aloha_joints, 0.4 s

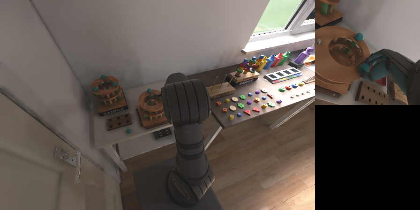R joints -21 16 -38 119 44 15 -40, 498 -87 168, -2 1 -100, 98 -20 -2, 19, tips 12 24 104, 20 57 105, 6 55 105. Torso joints 575. Base. Camera 12 132 743, 61 -22 -76, -34 -94 0
[-0.372, 0.287, -0.659, 2.082, 0.769, 0.266, -0.692, 0.24, 0.012, 0.024, 0.104, 0.020, 0.057, 0.105, 0.006, 0.055, 0.105, 0.575, 0.000, 0.000, 0.000]

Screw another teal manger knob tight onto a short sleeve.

[-1.050, 0.845, -1.343, 1.951, 0.556, 0.578, 0.577, 0.05, 0.016, 0.036, 0.101, 0.019, 0.050, 0.104, 0.005, 0.050, 0.103, 0.575, 0.000, 0.000, 0.000]
